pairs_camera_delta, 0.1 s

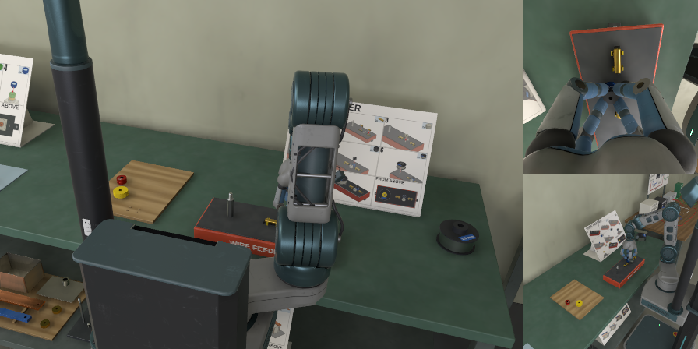R 87 99 1252, -4 86 52, -89 20 -40, 19, tips 0 -19 157, 18 0 158, 0 19 158, -20 0 157. Base. Camera 816, 5 -85 -52

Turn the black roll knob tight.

position x=+0 y=+0 z=+0 rotation rx=-1.2 ry=+23.7 rz=+14.4 grip=-15 thumb thumb_x=+0 thumb_y=+11 thumb_z=-5 index index_x=-19 index_y=+0 index_z=-10 middle middle_x=+0 middle_y=-20 middle_z=-10 ring ring_x=+17 ring_y=+0 ring_z=-9 | base forward=+0 left=+0 turn_left=+0.0
